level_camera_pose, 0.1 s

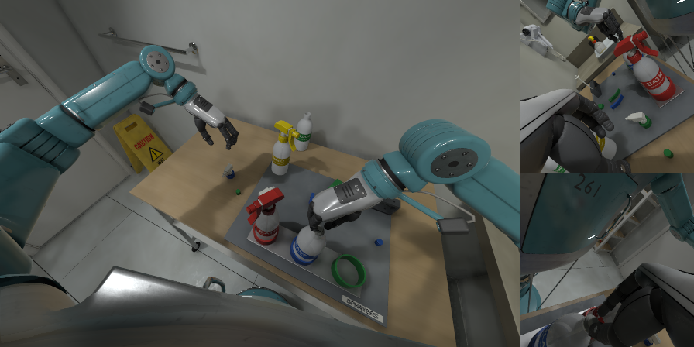R 127 354 140, -2 100 0, -99 -2 -11, 6, tips 16 31 124, 17 58 126, 6 45 63. L -120 347 389, 8 100 2, -95 7 31, 45, tips 15 -17 124, 21 -76 125, 4 -77 125. Base. Camera 1397, 0 78 62, 100 0 0
R532588285498600500401498489006t500500500i500500500m500500500 L470587347508600502405507531045t500500500i500500500m500500500 B500500500

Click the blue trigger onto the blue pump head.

R533585287497600499400497495022t500487500i499515500m500499504 L470598352505600502406505535045
